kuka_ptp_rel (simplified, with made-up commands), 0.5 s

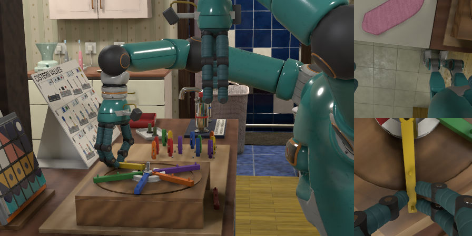R joints 125 44 -83 76 106 -88 4, 574 -47 99, 1 5 -100, 58 81 5, 6, tips 0 -13 145, 12 10 146, -12 10 147. L joints 169 94 -97 108 -48 116 -35, 344 296 324, 0 0 -100, 0 -100 0, 126, tips 0 75 145, 12 -74 147, -12 -74 147. Torso joints 392. Base. Camera 353 1223 466, 6 -98 -20, -100 -6 -2

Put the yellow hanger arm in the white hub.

R: PTP_REL {A1 1.32, A2 0.09, A3 -0.82, A4 -0.32, A5 1.27, A6 -0.21, A7 -0.24}
R: GRIP(21.4)
R: SET_thumb({thumb_x 0.0, thumb_y -22.4, thumb_z 6.0})
R: SET_index({index_x 0.0, index_y 19.6, index_z 4.1})
R: SET_middle({middle_x 0.0, middle_y 20.1, middle_z 4.7})
L: PTP_REL {A1 -0.11, A2 0.11, A3 -0.07, A4 0.20, A5 -0.03, A6 -0.13, A7 0.00}
SET_torso({t1 0.9})
